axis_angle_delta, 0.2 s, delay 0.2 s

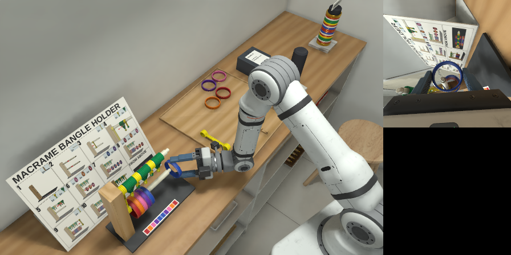R 547 258 106, 48 87 -10, -17 -2 -99, 68. Base. Camera 15 547 1015, 54 -36 -76, -56 -83 0

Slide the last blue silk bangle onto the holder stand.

position: -1.1 3.5 -0.1; gripper: 5.8
base: 0.0 0.0 0.0
